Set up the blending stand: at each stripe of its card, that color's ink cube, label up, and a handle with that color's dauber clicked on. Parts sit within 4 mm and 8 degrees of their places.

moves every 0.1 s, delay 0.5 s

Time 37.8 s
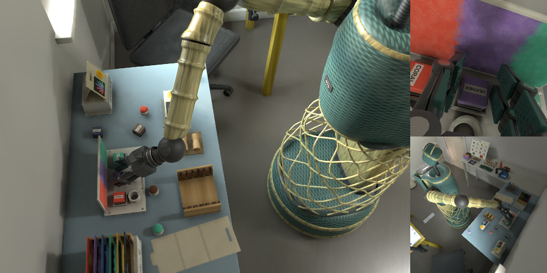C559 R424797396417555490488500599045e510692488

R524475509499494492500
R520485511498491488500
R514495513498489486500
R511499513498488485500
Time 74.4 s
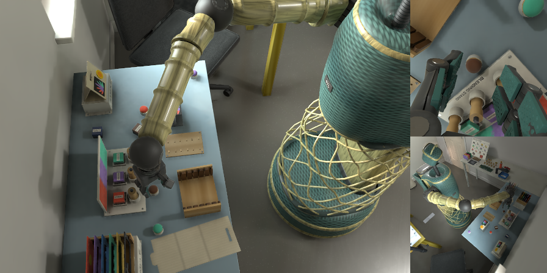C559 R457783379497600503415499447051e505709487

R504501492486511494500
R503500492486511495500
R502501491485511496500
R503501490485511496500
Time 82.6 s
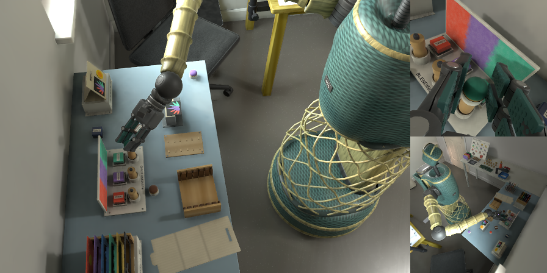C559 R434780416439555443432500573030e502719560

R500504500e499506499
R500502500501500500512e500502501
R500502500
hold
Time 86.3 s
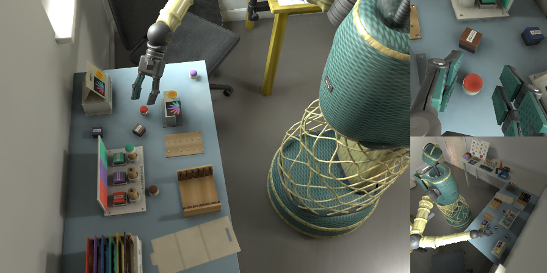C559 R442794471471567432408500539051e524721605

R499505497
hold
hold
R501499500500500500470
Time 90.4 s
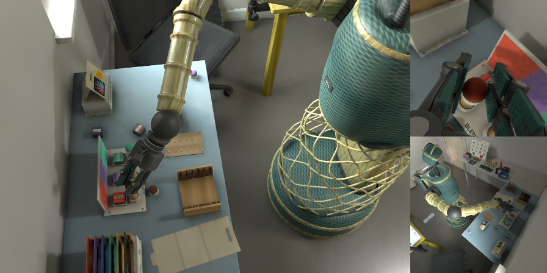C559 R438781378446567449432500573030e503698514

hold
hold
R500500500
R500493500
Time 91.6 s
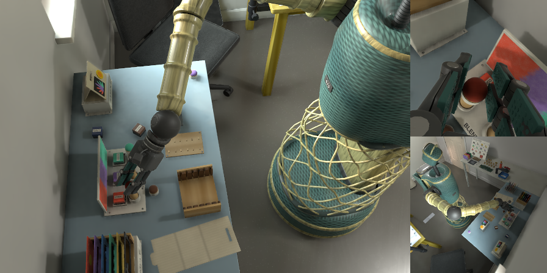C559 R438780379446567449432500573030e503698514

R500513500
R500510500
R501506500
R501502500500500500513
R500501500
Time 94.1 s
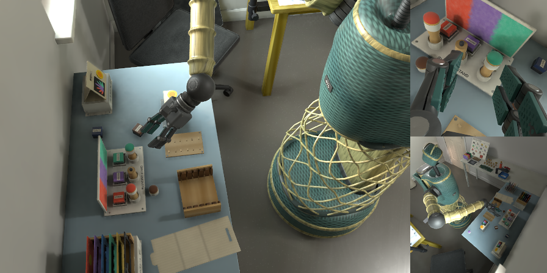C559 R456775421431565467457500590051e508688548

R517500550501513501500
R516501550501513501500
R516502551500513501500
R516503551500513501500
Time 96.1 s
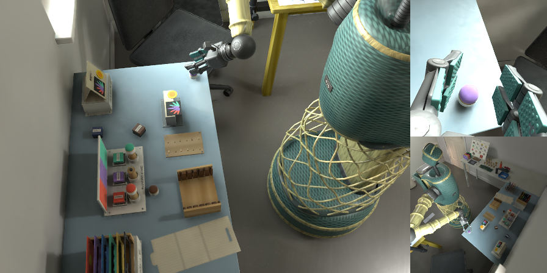C559 R488792510424560523529500596051e529698602

R497519500
R498516500
R498511500
R499506500
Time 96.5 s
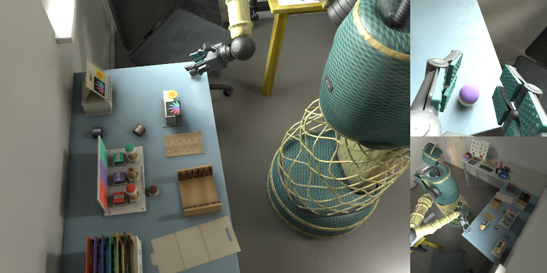C559 R487795510424561523529500596051e527700600

hold
hold
R500499499500501500470
hold
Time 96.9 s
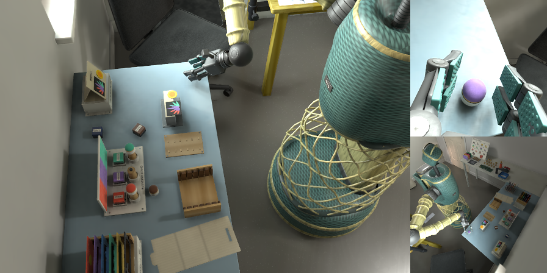C559 R486802510424561523529500596051e524704599

hold
hold
R500499500
R500493500
R500485499
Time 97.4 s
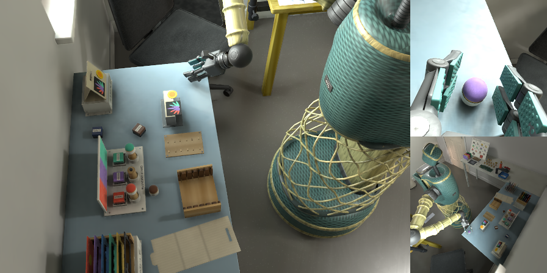C559 R486802510424561524530500595041e524704598

R500472497500499500500
R498460494
R495454487501499500500
R492454479501498500500
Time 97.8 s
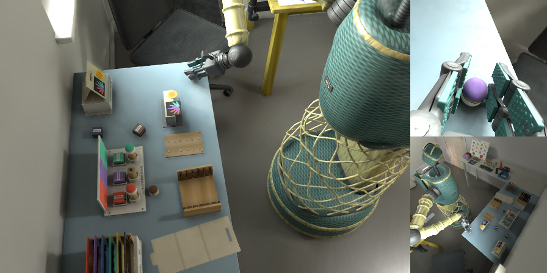C559 R486802510424561524530500595030e524703599

R487461469500497500500
R483469461500496500500
R480480455500495500500
R479488451500494500500
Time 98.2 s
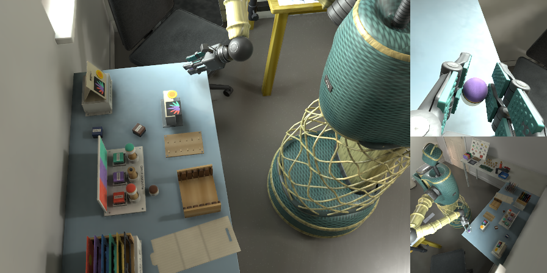C559 R485788508424561523529500596030e529694600

R479495450500494500500
R479499450500494500500e480501460
R479501450499494501500
R479501450499494501500
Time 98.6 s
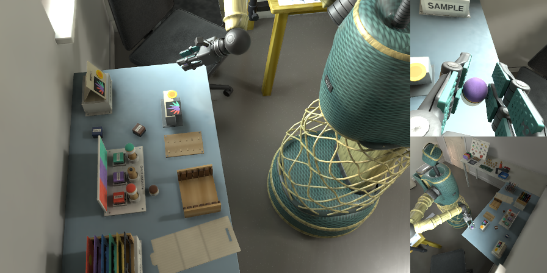C559 R480773496423561520525500597030e528686593

R479500450499494500500
R479500450500494500500
R479501450500494500500
R478502450499494501500
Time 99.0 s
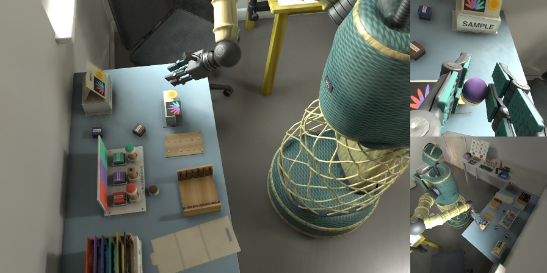C559 R470770475422561515517499598030e519683575

R478502450499494501500
R479502450500494500500
R479502450500494500500
R479504450499494501500
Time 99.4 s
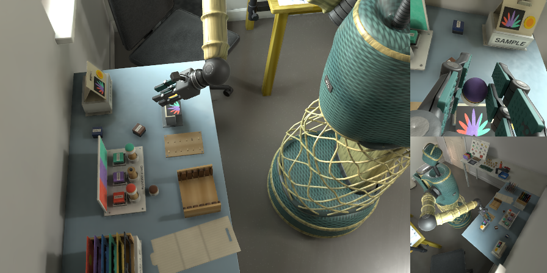C559 R459770450421561507508499600030e511684552

R479506451499494501500
R479508452499494501500
R480512455499495500500
R483516462500495500500
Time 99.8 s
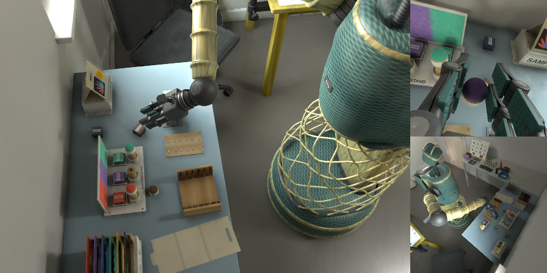C559 R449770428421561501500499600030e507687535

R489516476
R495514489
R498507498499499501500
R500503500
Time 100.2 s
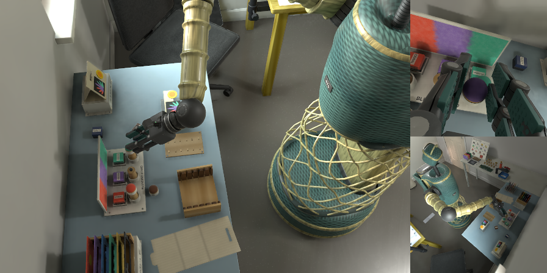C559 R440773407421561494492500600030e504694518

hold
hold
R501505500
R501509500
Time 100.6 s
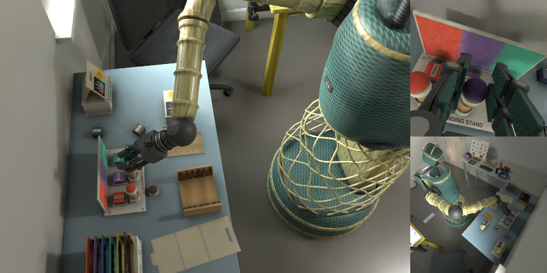C559 R436779397421561492489499599030e503698511

R501511500
R500510500
R500509500
R500508500
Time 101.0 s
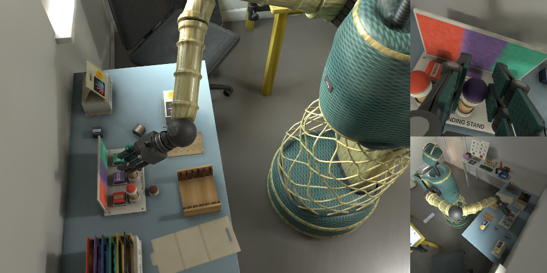C559 R436780397421561491488500599030e503699512

R500507500
hold
hold
R500501500
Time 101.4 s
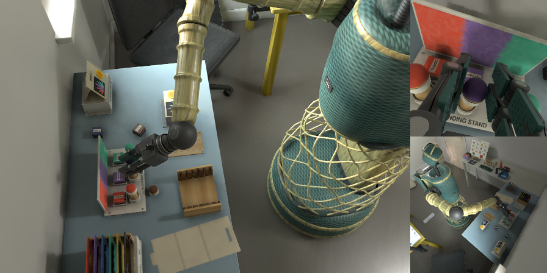C559 R436784397421561491488500599030e502702511

R500494500
R500488500
R500484500
R500489500
hold
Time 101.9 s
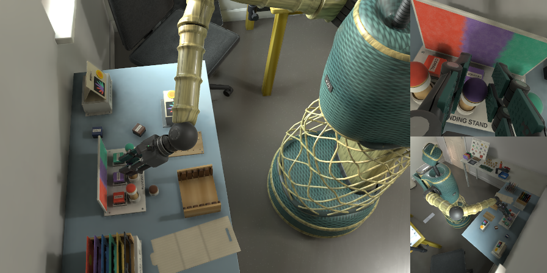C559 R436784397421560491488500599030e502702511

hold
hold
hold
hold
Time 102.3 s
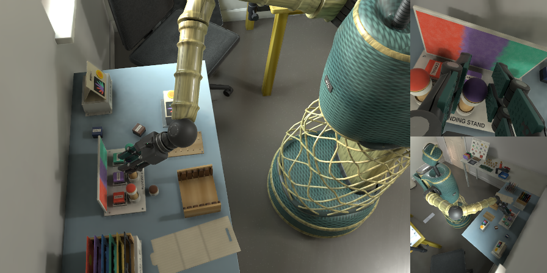C559 R436779397421561491488500599030e503699512

R500506500
R501512500
R500513500
R500510500
hold
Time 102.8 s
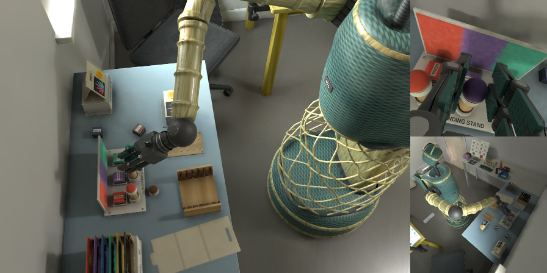C559 R436780397421561491488500599030e503699512

R500502500501500500513
hold
R500502500
hold
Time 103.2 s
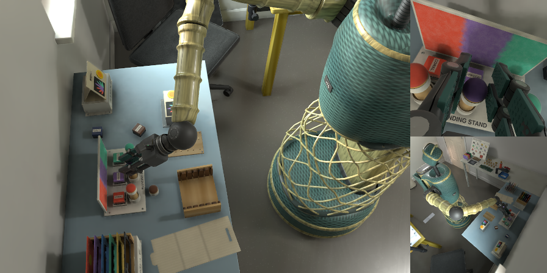C559 R436784397421561491488500599030e502702511

R501498500
R503495500
R507491501
R515483503
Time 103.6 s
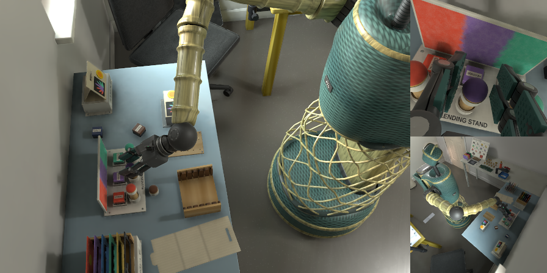C559 R436785397421561491488499599043e502702511

R521475506
R528473511
R531474517
R530478520
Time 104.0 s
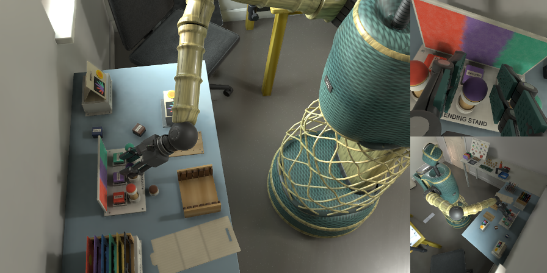C559 R437784398421561491488499599043e502701511

R526482519
R519489513
R511494508
R505497503
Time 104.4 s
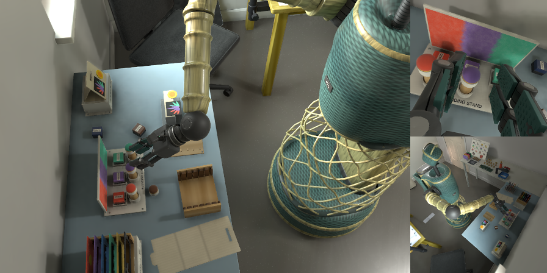C559 R447774401421561491488500599043e504694515

R501499501
hold
hold
hold
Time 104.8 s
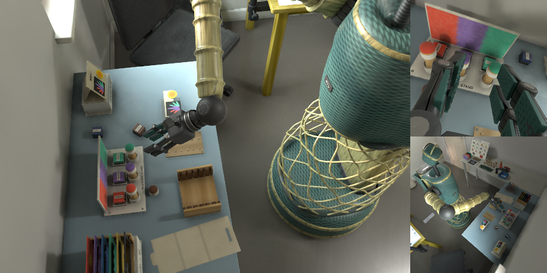C559 R458767408421561491488500599043e507685524

hold
hold
hold
hold
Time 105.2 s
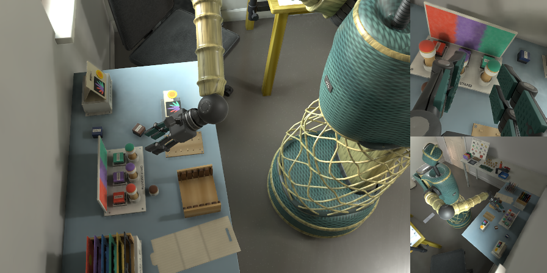C559 R458766408421561491488499599043e507685524

hold
hold
hold
hold
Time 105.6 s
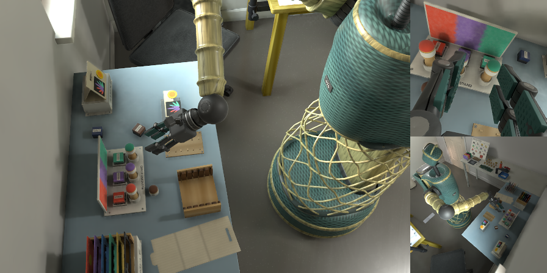C559 R458766408421561491488499599043e507685524

done
